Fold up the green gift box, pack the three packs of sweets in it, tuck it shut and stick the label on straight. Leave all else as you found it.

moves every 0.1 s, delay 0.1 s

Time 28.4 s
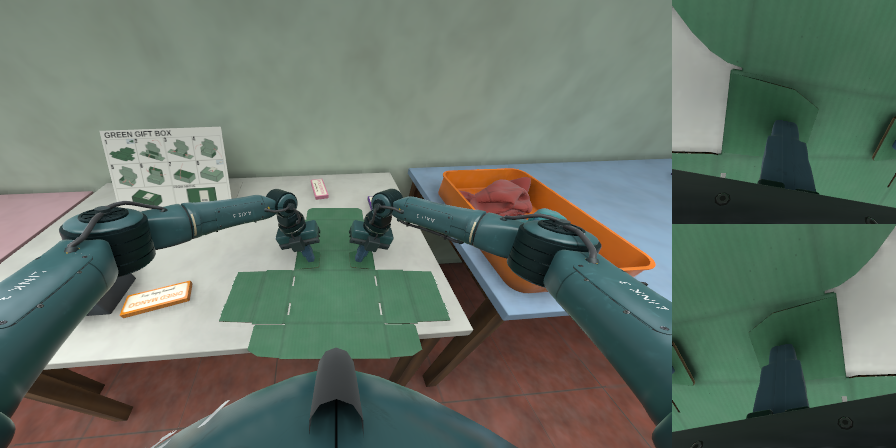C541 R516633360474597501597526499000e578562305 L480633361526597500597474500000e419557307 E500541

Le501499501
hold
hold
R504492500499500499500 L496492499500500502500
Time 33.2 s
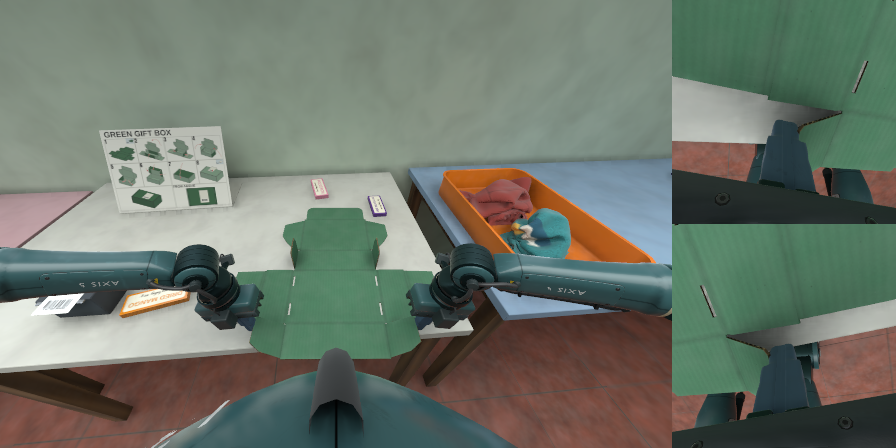C541 R543626307476597500597524499000e621553273 L454627308524597500597476500000e377546278 E500541

R472492500500500509500e494501509 L528492500500500491500
R469496500 L531497500
R468502500500500498500 L532502500500500502500
R469507500500500494500 L531507500500500505500
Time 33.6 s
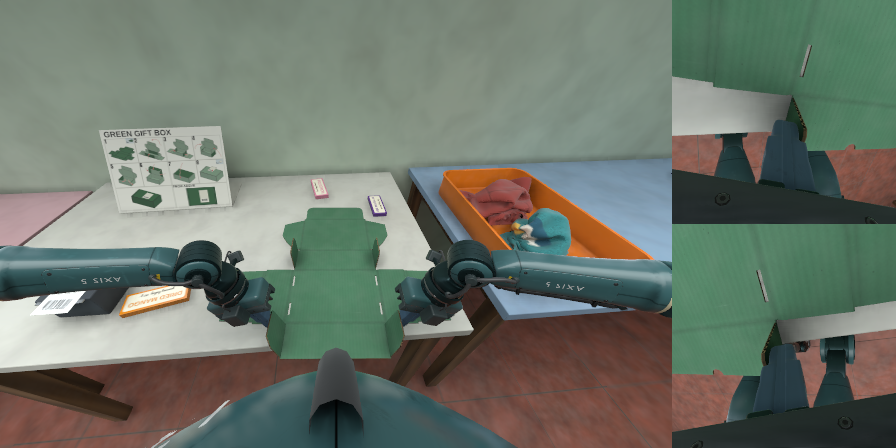C541 R531623307466594500594534500000e616555281 L466624307534594500594466500000e383547285 E500541

R470514500500500494500 L529513500500500506500e533506532
R471518500500500496500 L528518500500500505500
R479519500500500498500 L521519500
R487518500 L513518500
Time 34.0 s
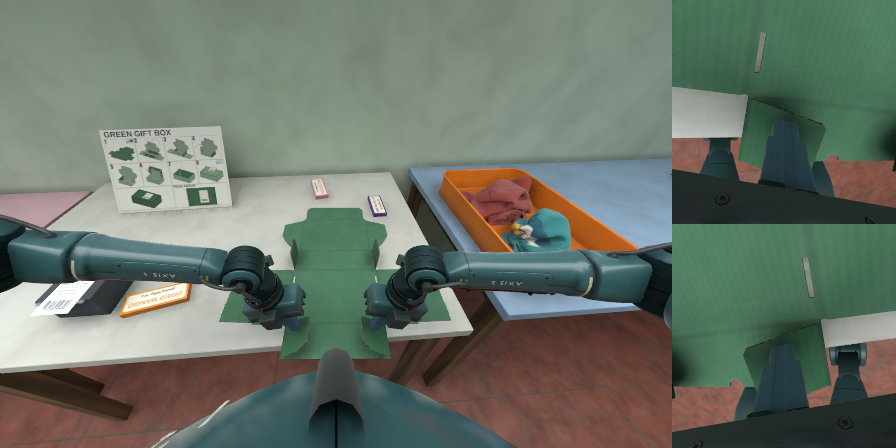C541 R518630307474597500597526500000e603561291 L479630307526597500597474500000e396552296 E500541

R494510500 L506510500
hold
hold
R504492498500500499500 L496491499500500501500
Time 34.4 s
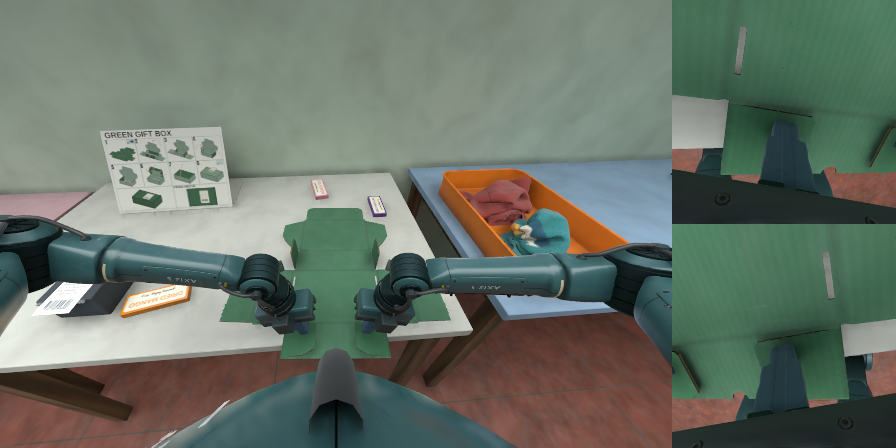C541 R517632307475597500597525499000e602562292 L480633308525597500597475500000e397553297 E500541

R512480498500499497500 L489480498500500504500
R524473499500500493500 L477474498500500507500
R533475499500500490500 L468475499500500510500
R540482499500500489500 L461482502500500511500
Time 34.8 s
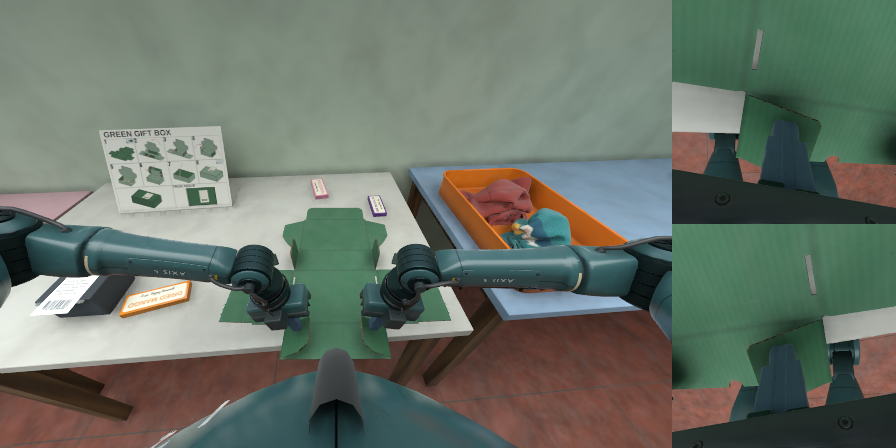C541 R524624306482598500598518500000e607555290 L473625307518598500598482500000e393546294 E500541

R545490500500500490500 L460490506500500510500
R546497508500500493500 L472496517500500508500e495489496
R543501518500500495500e518489482 L487500530500500506512e508492507
R541503526 L502504537499500504500
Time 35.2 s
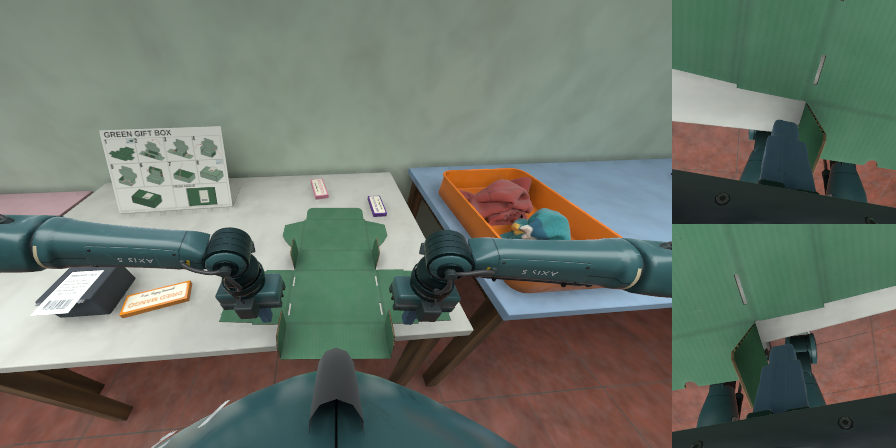C541 R543620308494600500600506500000e616549282 L460620312505600501600495500000e390541293 E500541

R538504528500500498500 L513508535499500503535
R538505528500500498500 L524511530500500502500
R537505529500500498500 L531513524501500501540
R537506528500500498500 L536515516501500501540
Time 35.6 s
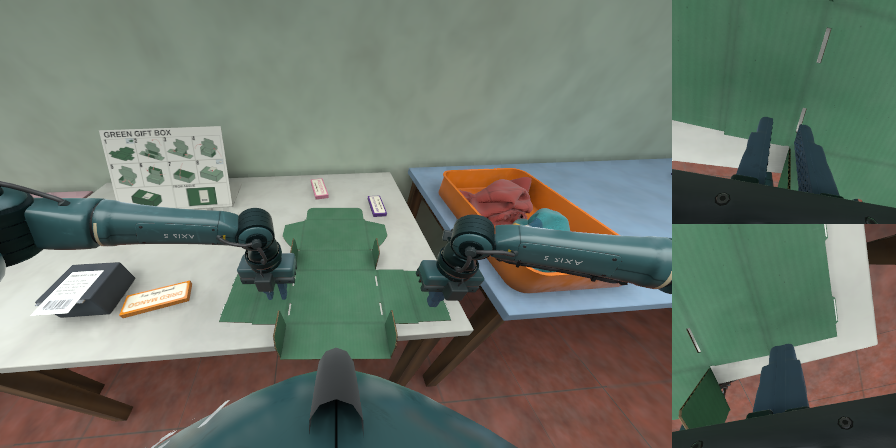C541 R560622320497600500600503500000e620548277 L467624326501600500600499500031e403544302 E500541

R535508527500500498500 L540515510501500500540
R528518522 L541516508500500500540
R519528515500500499500 L538517508500500500540
R510527507 L524520504501500500536
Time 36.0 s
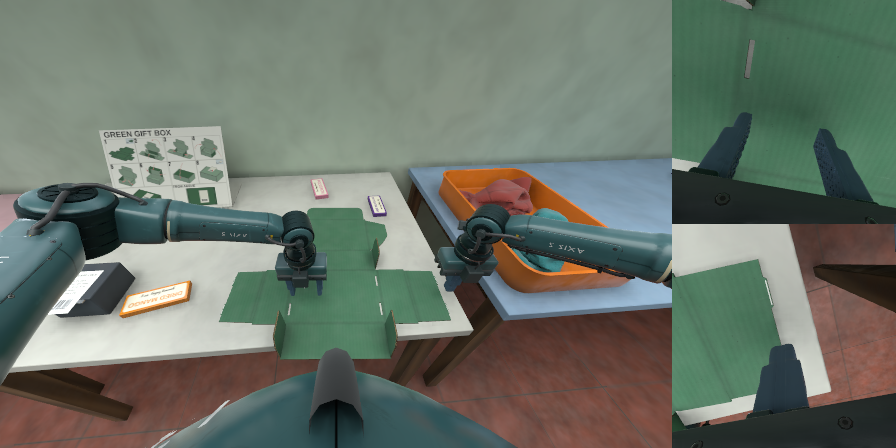C541 R573628331499600499600501500000e619550277 L484631331499600499600501500067e420550308 E500541

R503520502501500499500 L508520501
R500510500 L500513500
hold
hold
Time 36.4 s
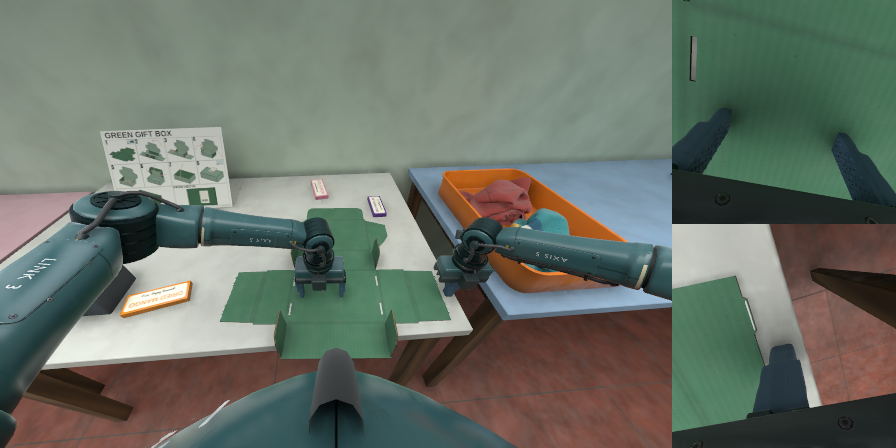C541 R575635332500600500600500500000e618552278 L489635333500600501600500500098e424552310 E500541

hold
R496502501
R492501501
R488501501
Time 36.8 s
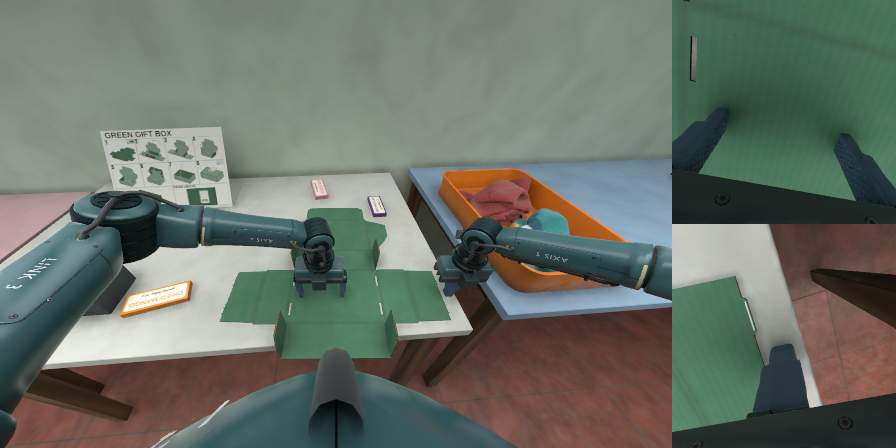C541 R574635332500600500600500500000e618552279 L489635332500600501600500500098e423552309 E500541

R489501501
R492500501
R494498501
R494495501
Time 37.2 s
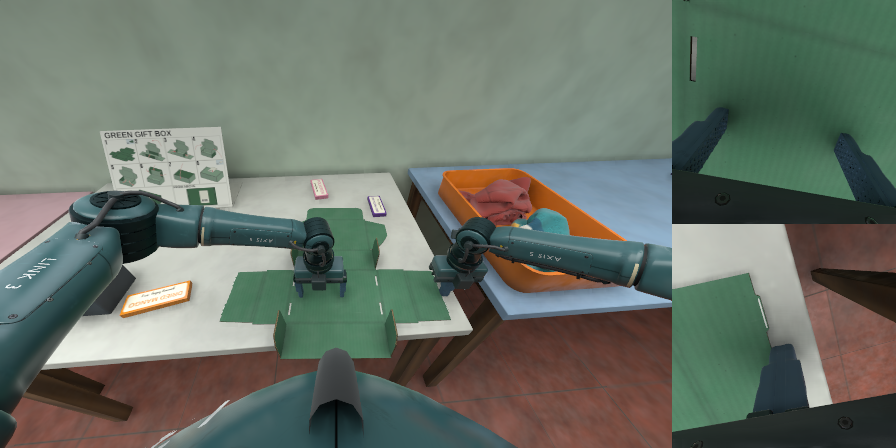C541 R572635332501600500600499500000e617553280 L489635332500600501600500500098e423552309 E500541

R493492501
R492488501e500492502
R490485501
R486482501
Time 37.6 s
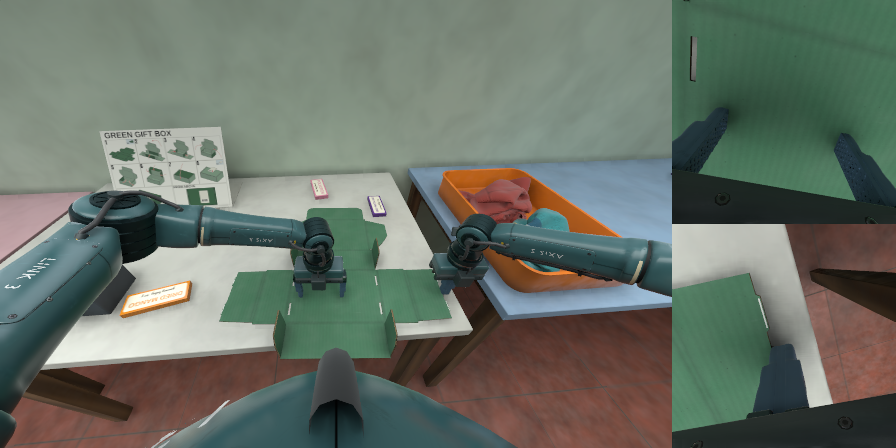C541 R571631332502600500600498500000e617550280 L489635332500600501600500500098e423552309 E500541

R484481501
R480482501
R478485501500499504500
R477489501499499510500
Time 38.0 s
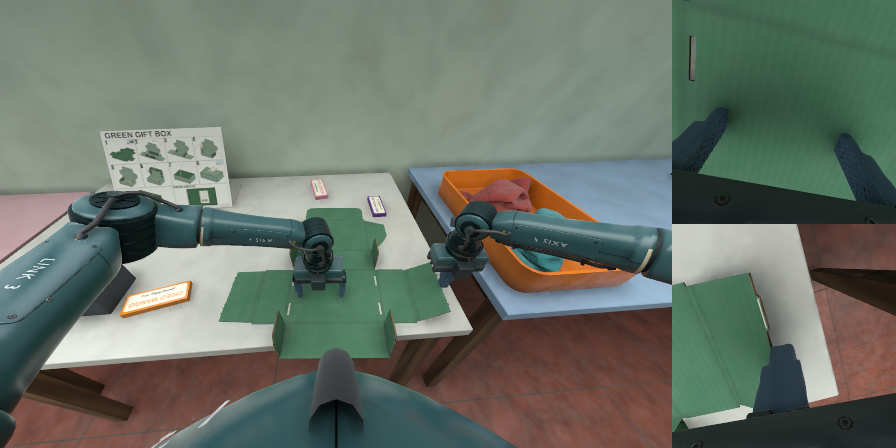C541 R566623332502600501600498500000e617547282 L488635333500600501600500500098e423552309 E500541

R478495500499499517500
R479504500500500520500
R483509501500500519500
R487511501500500518500
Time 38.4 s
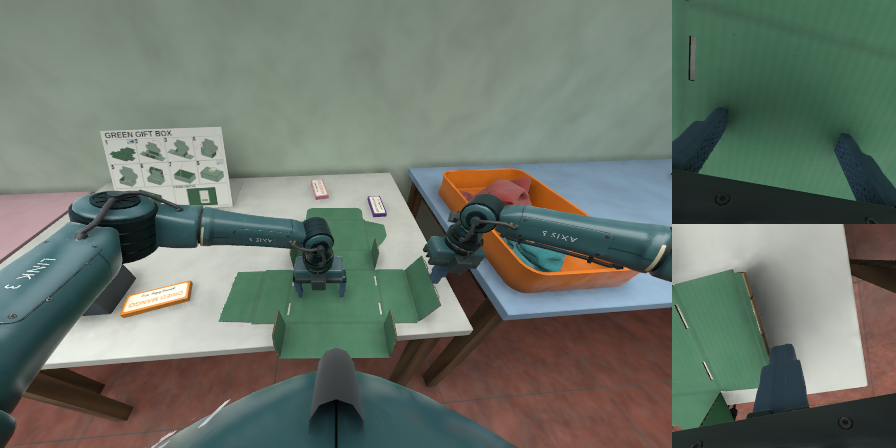C541 R559621332479598500598521500000e619550278 L489635332500600501600500500098e423552309 E500541

R490514501500500518500
R492514501500500517500
R492511501500500516500
R488506501499500513500
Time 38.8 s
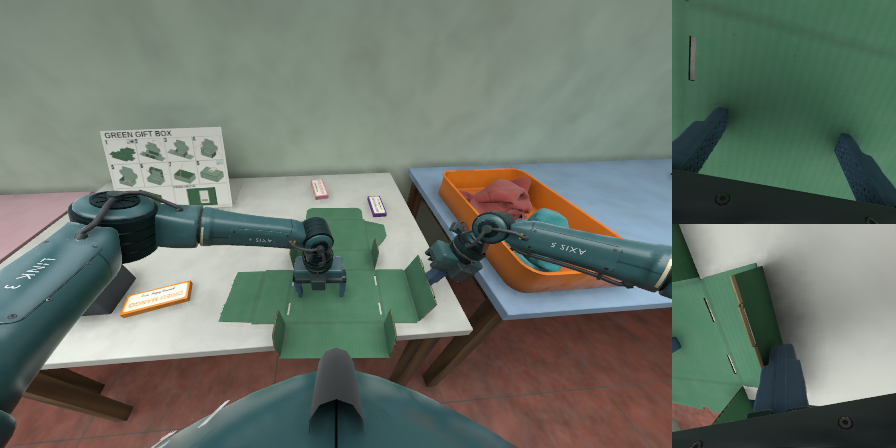C541 R555625332455589500589545500000e621555274 L489635333500600501600500500098e423552310 E500541

R487493502499501510500
R482483501
R477479502501500500500
R472480502500499496500
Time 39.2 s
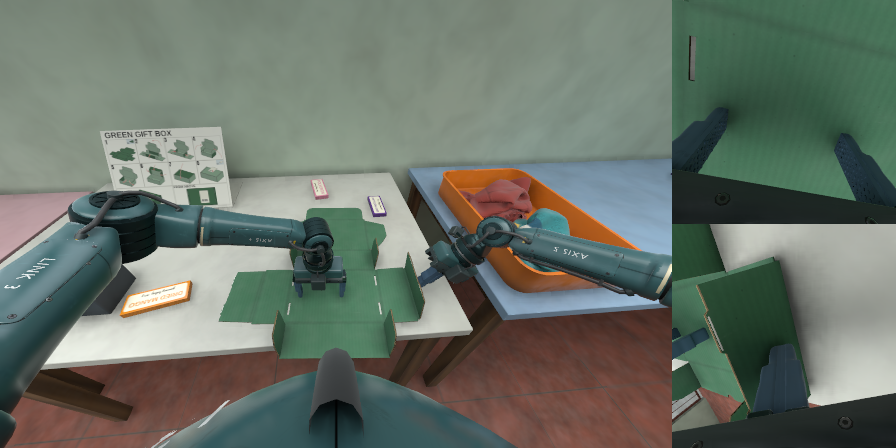C541 R549621332445583500583555499000e621554274 L489635332500600501600500500098e423552309 E500541

R468482502500499494500e488490521
R464486501500500493500
R462491501500500492500
R460497501500500492500
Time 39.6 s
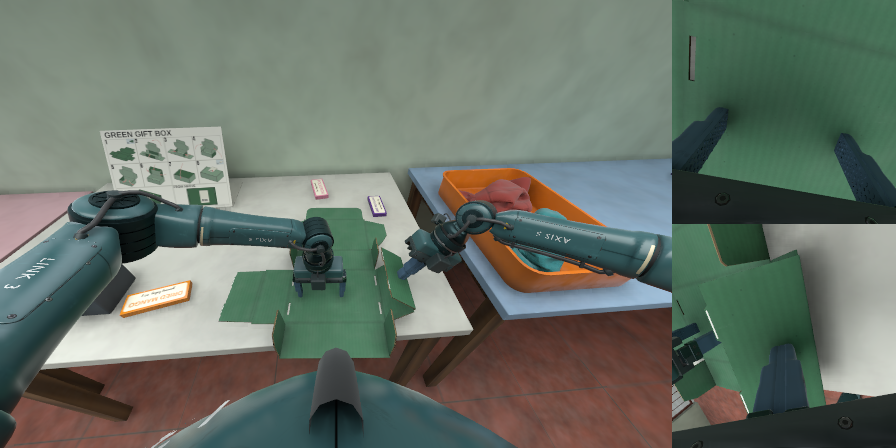C541 R535614332452588500588548500000e614551284 L489635332500600501600500500098e423552309 E500541

R462502501500500492500
R476504501500500494500
hold
hold
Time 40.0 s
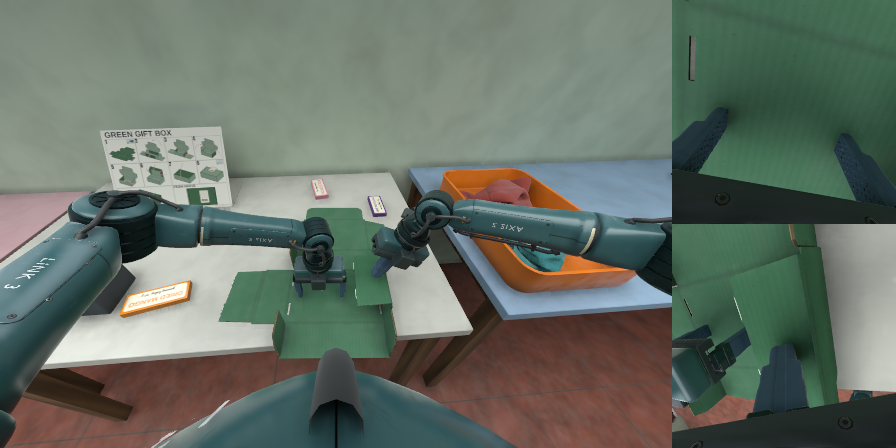C541 R522613332461592500592539500000e606551292 L489635332500600501600500500098e423552309 E500541

hold
R500489502499500497500
R500475502499500493500
R497467502500500490500
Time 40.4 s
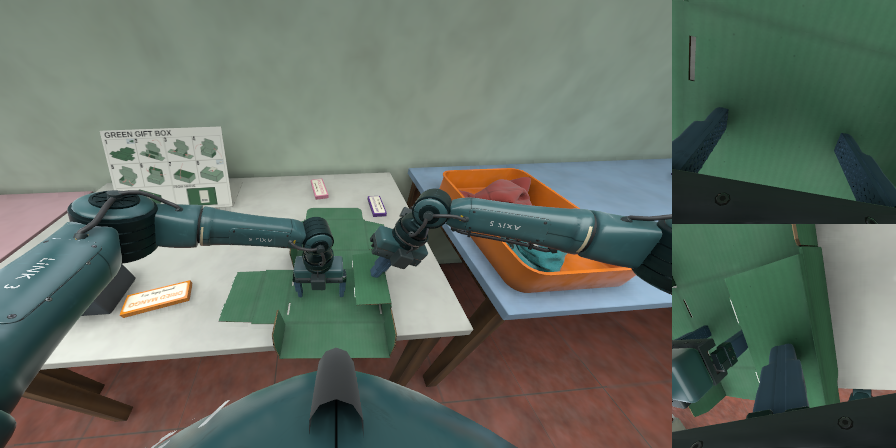C541 R522610332463593500593537500000e605547294 L489635332500600501600500500098e423552309 E500541

R492467502500500487521 L496510500499500500495
R483472501500500485500e468472523 L489495500e499504500
R475483500500500483540 L480480500500499500479e479484496
R475509498500500484540 L467479500e467478492
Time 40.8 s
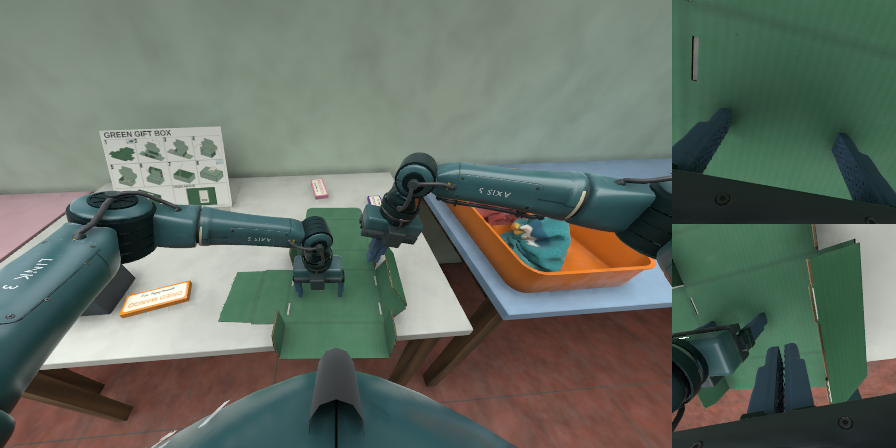C541 R517597332483599500599517500013e592537302 L486633332499600499600501500089e419550308 E500541

R480536497500500487540 L456489500500500499476e462486487
R486551499500500492540 L450498500
R491554500501500497540 L450499501500500500475
R497555500501500499540 L449500500
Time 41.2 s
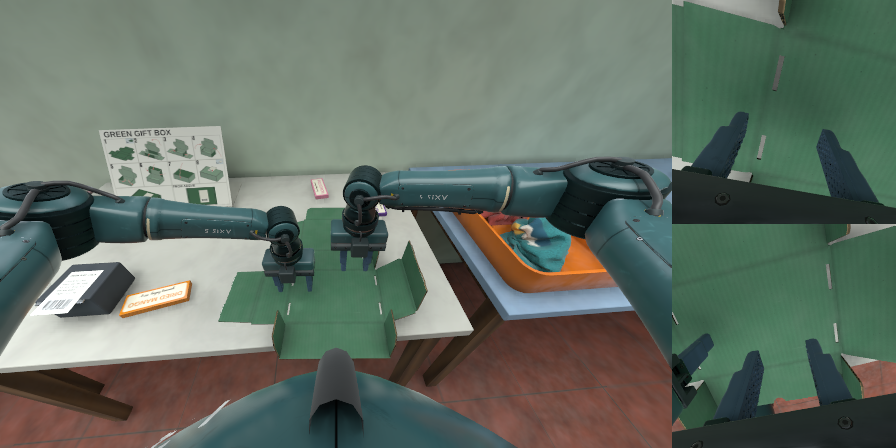C541 R509612331500600500600500500049e578544307 L467628332500600500600500500056e402545301 E500541

R500551500500500500540 L450500500500500501476
R500539500500500500536 L449500500
R500526500 L450499501500500500476
R500520500 L450499500
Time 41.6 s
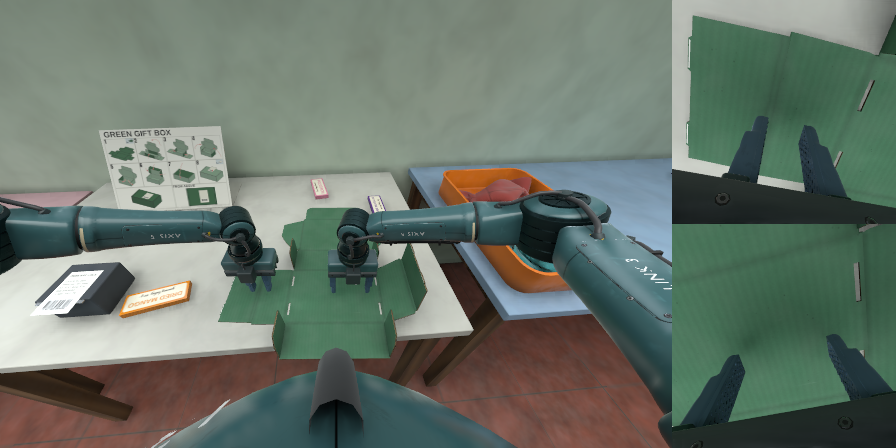C541 R509631331501600500600499500085e575553307 L445628332500600500600500500023e387543289 E500541

R500518500 L451501500500500500481
R500513499 L458511501e485499482
L467521502
L482516502
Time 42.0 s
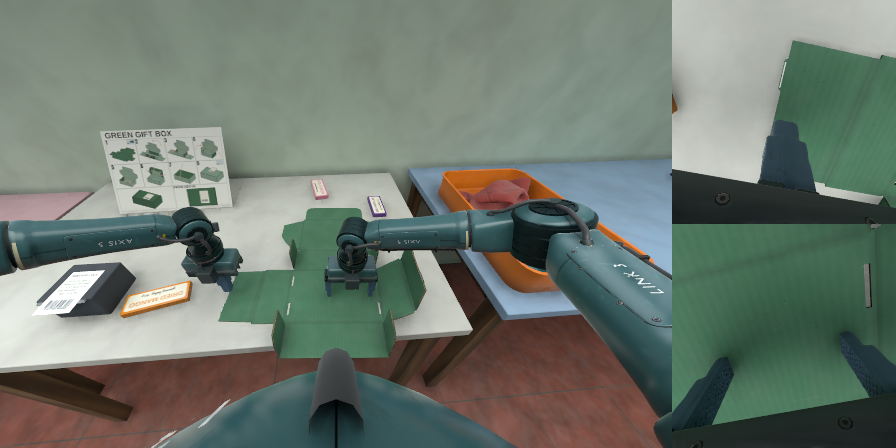C541 R509634332500600501600500500098e575555308 L425630333500600500600500500000e380544282 E500541

hold
hold
hold
hold
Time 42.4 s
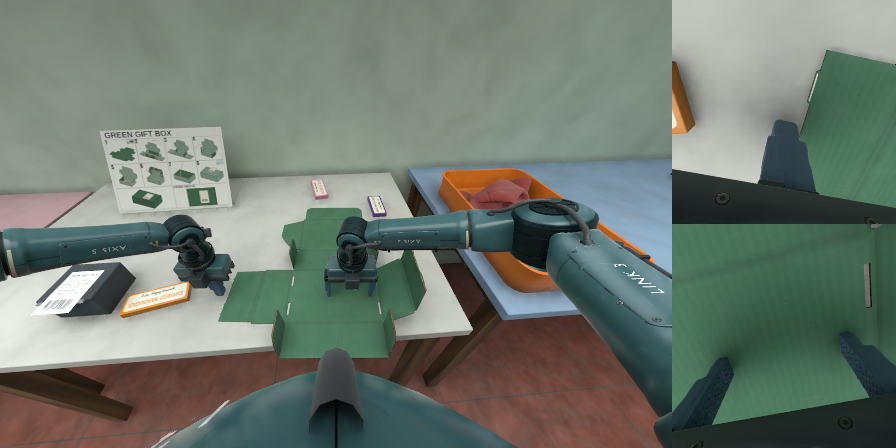C541 R508634332500600500600500500098e575554308 L422633333500600500600500500000e379544281 E500541

L500501502
hold
L500502502
hold
hold
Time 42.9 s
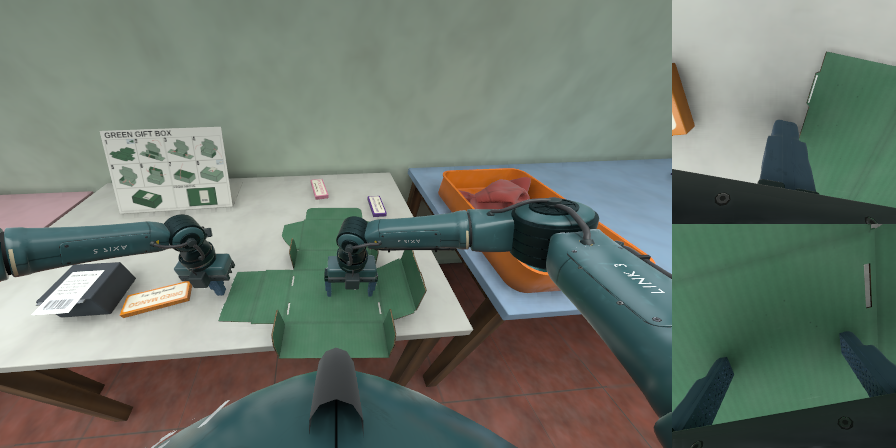C541 R508634332500600500600500500098e575554308 L422633333500600500600500500000e379544281 E500541

hold
L499506502
L500510502
L503508502
L507503502
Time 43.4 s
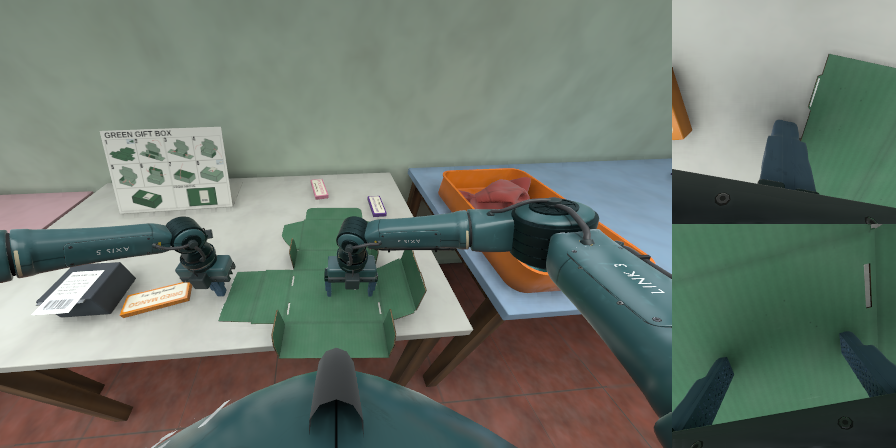C541 R508634332500600500600500500098e575554308 L422635333500600500600500500000e380545282 E500541

L511502501
L511502501
L507501500
L507499500
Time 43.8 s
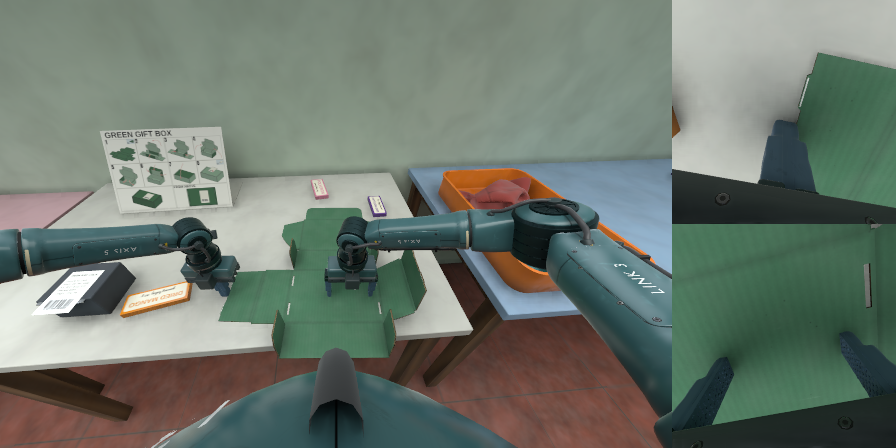C541 R509634332500600500600500500098e575554308 L424635333499600501600501501000e381545284 E500541

R500513499 L507496500
L508493500
L510489500
L512485500
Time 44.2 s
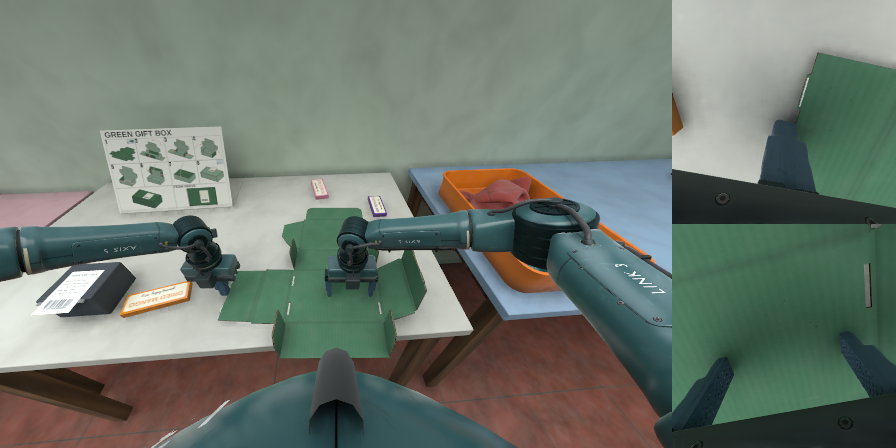C541 R509634332500600500600500500098e575554308 L425633333498600501600502501000e381544283 E500541

L515483500
L519482500
L522483500
L525486500499501496500
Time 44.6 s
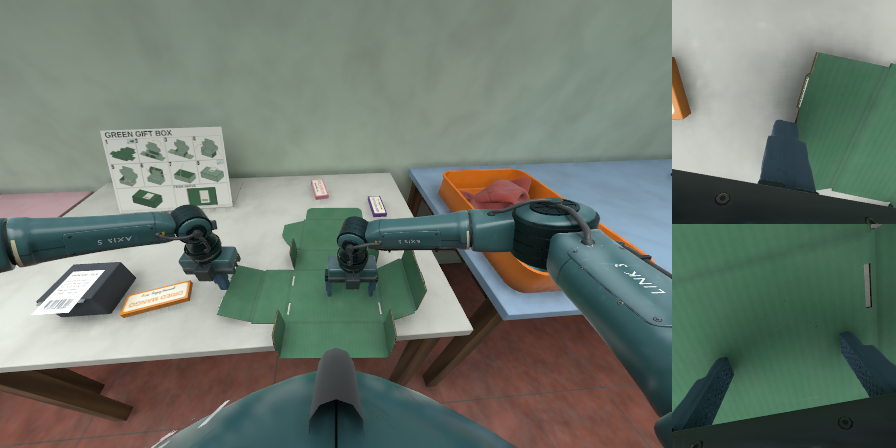C541 R509634332500600500600500500098e575555308 L428625334497600501600503501000e381541284 E500541

L525492500499501490500
L524497500499501482500
L519505500499501480500
L516507501500500480500
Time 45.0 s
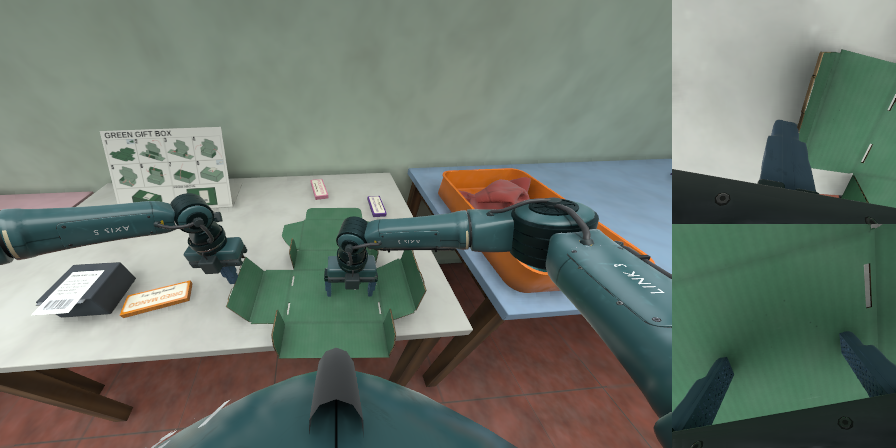C541 R508634332500600500600500500098e575554308 L436621333514599500599486500000e379542282 E500541

L513511501500500481500
L510514502500500483500
L509514502500500483500
L508511501500500484500
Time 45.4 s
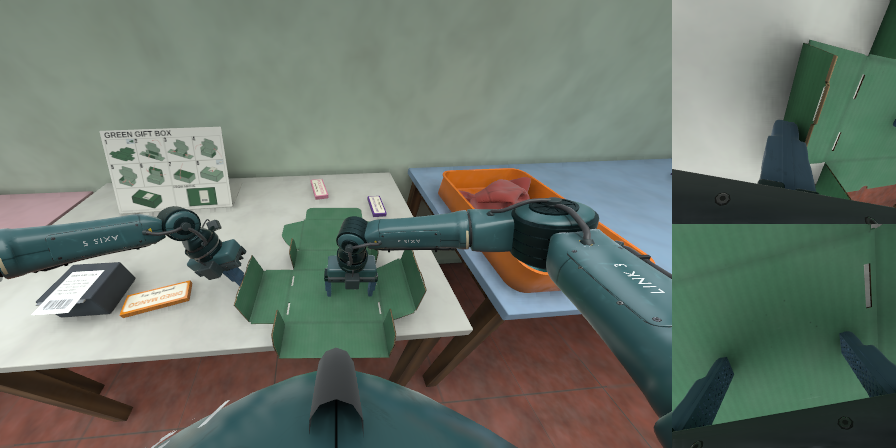C541 R509634332500600500600500500098e575554308 L441625333540592500592460500000e377548278 E500541

L509502501500499487500e497506494
L512492501500499490500e498500497
L518484501
L523480501500501500500
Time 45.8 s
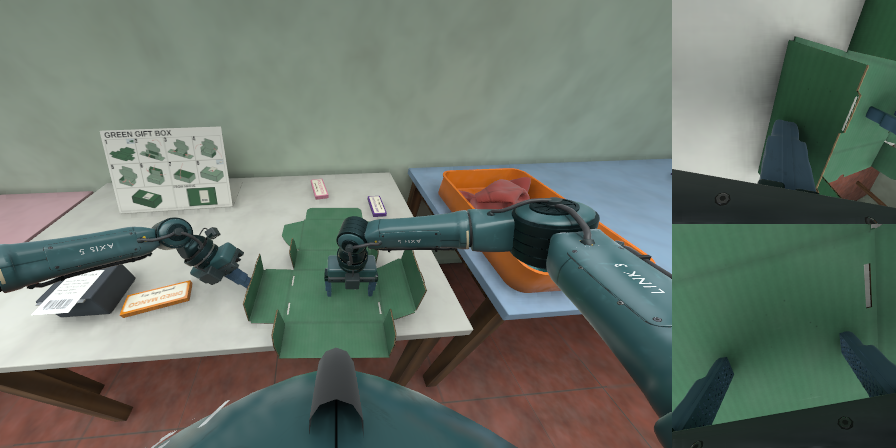C541 R509634332500600500600500500098e575554308 L446624333555583501583445501000e377549276 E500541

L527481501500501504500
L531483500500500506500
L535487500499500507500
L537492500499500508500
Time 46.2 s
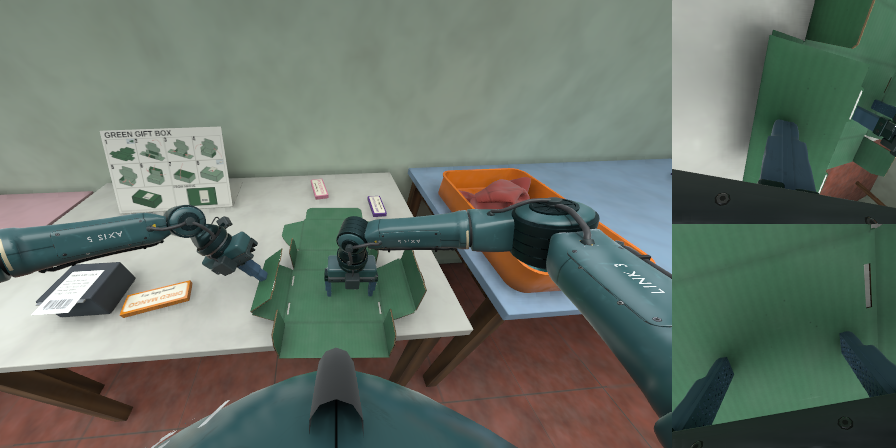C541 R509634332500600500600500500098e575554308 L458616333550587501587450500000e381545283 E500541

L539498500499500508500e526490530
L538503500499500508500
L524505500499501506500
L508504500
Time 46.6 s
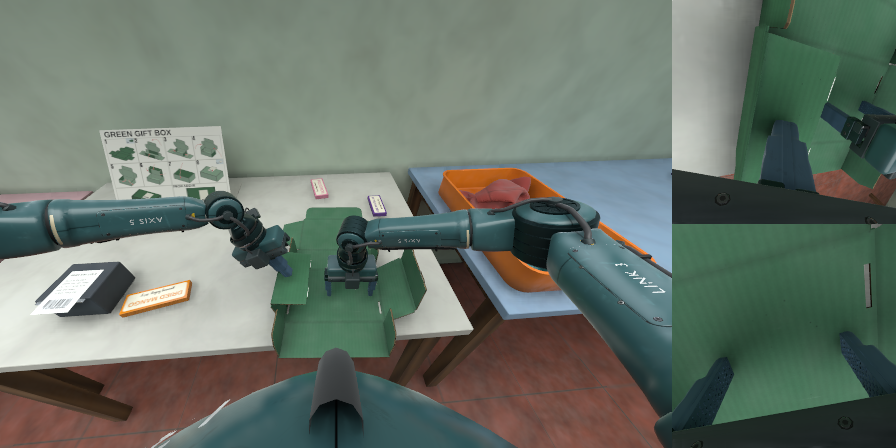C541 R508634332500600500600500500098e575554308 L474613333540592501592460500000e392542294 E500541

hold
hold
L498489500499500504500
L497475500499500507500
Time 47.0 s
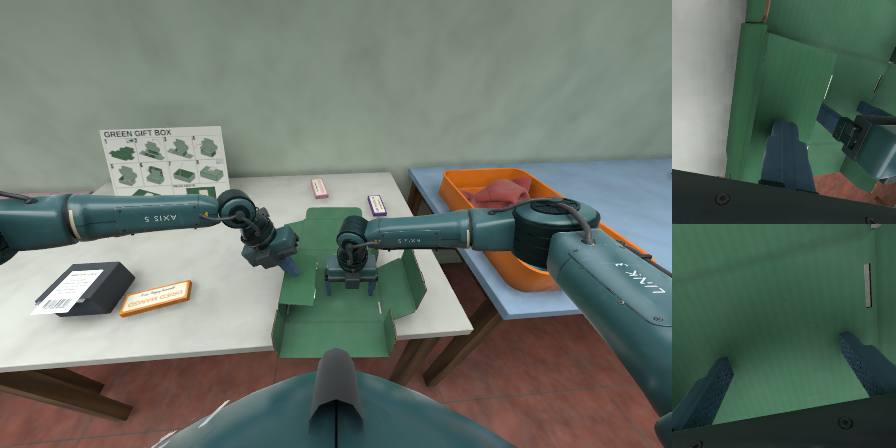C541 R508634332500600500600500500098e575554308 L474613333539592500592461500000e392540295 E500541

L501468501500500510500
L504467501500500513510
L503467499500497513506
L501470497499494511512
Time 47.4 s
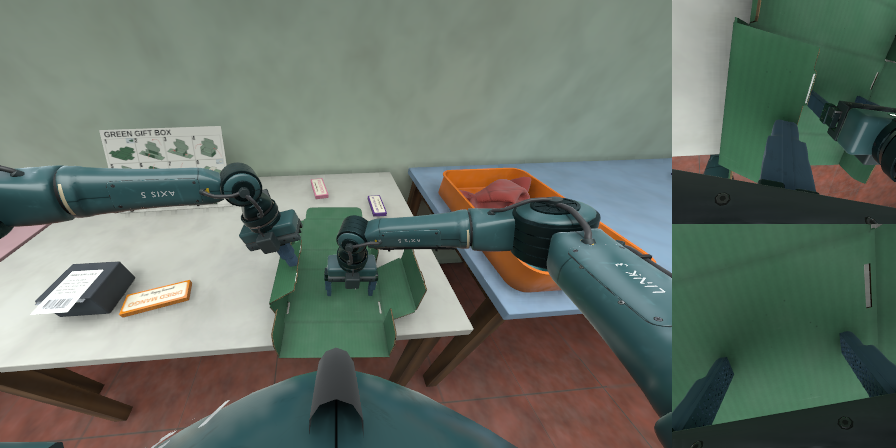C541 R508634332500600500600500500098e575554308 L475598333524597501597476500003e398530298 E500541

L498483494499489506500e506481501
L498496492500484502515
L497504491500481500500
L496507491500481500509
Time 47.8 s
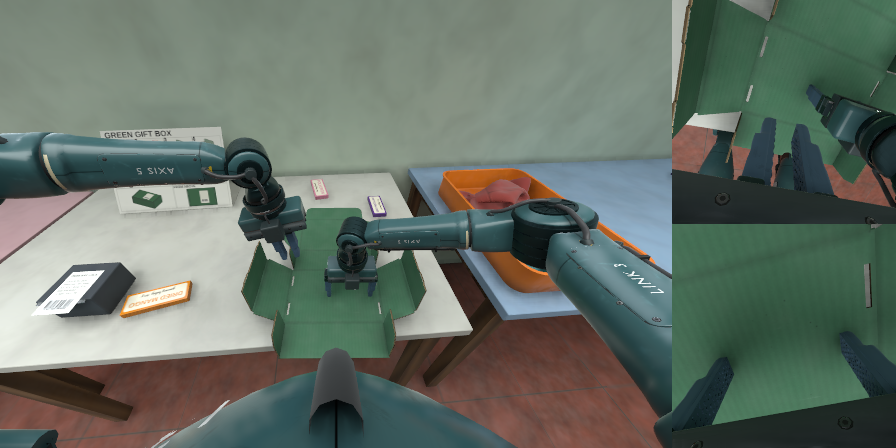C541 R508634332500600500600500500098e575555308 L475593329516599504597484519021e398525298 E500541

L496507490500482500500
L497507489500482499509
L497506490500481499500
L496506490500481499509
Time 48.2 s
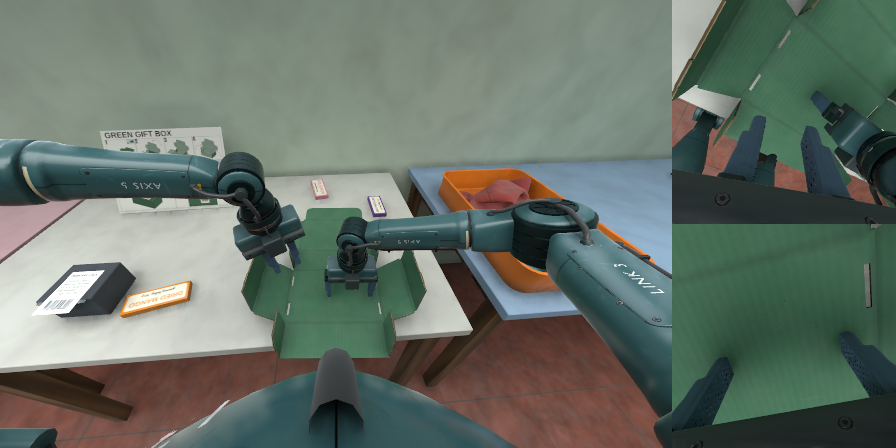C541 R508634332500600500600500500098e575555308 L473595324515599509587483546038e395525296 E500541

L496506490500481499500
L496507489500481500509
L496507489500482500500
L496507489500482500509e500498499
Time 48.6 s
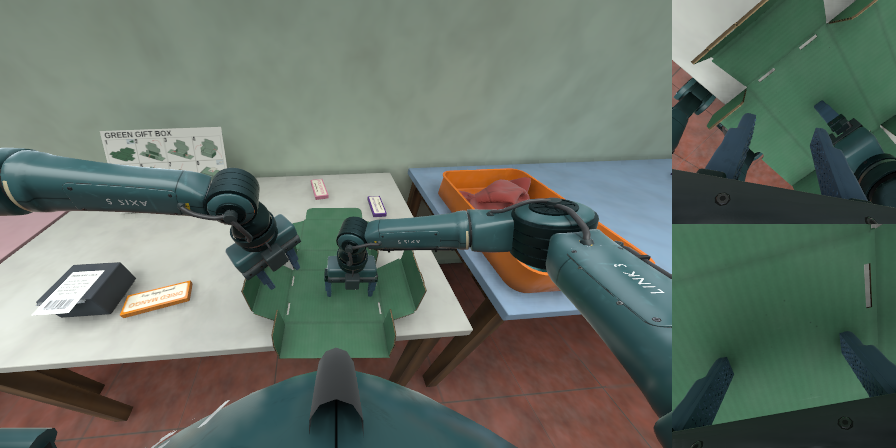C541 R508634332500600500600500500098e575555308 L471598319512598514570482569056e394526295 E500541

L496507489500481499500e500498499
L497506490500481499509
L496506490500481500500
L496507489500481500508
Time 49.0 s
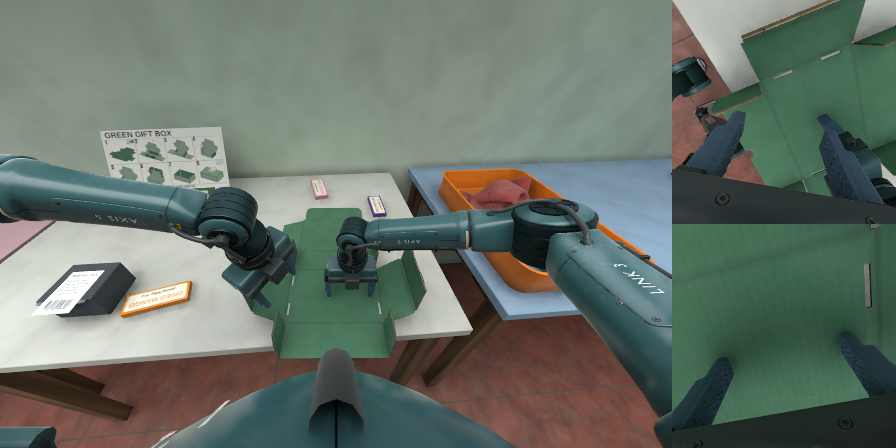C541 R508634332500600500600500500098e575555308 L470600314509598517548481586073e394526295 E500541

L496507489500481499500
L496507490500481499510
L496507491500481500500
L497509492500482500506
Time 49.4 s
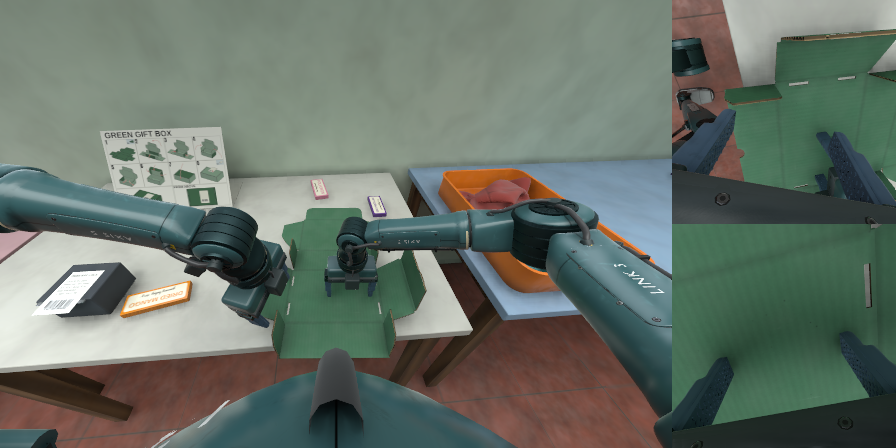C541 R508634332500600500600500500098e575555308 L468603309504598520521480596091e394527295 E500541

L497515491500485500500
L497524491500488500500e505513506
L498537495500493500500e505521507
L499545499e506527507
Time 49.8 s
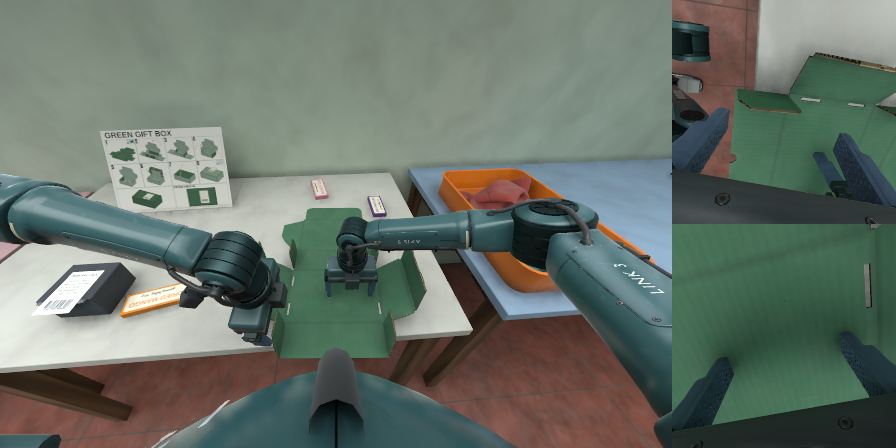C541 R508634332500600500600500500098e575554308 L467611305500598521501479598096e397534298 E500541

L499531501e503518504
L500511501e502505502
Le500500500
L500501501
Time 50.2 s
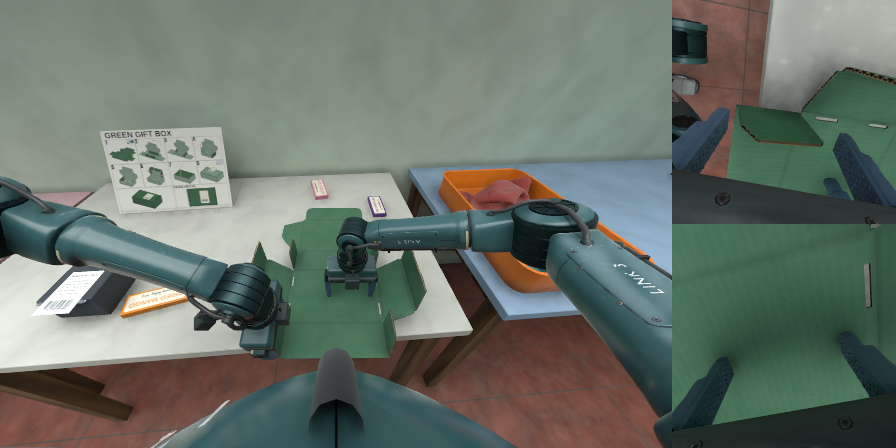C541 R508635332500600500600500500098e575555308 L467622304499598521500479598096e398539299 E500541

hold
hold
hold
L499499509
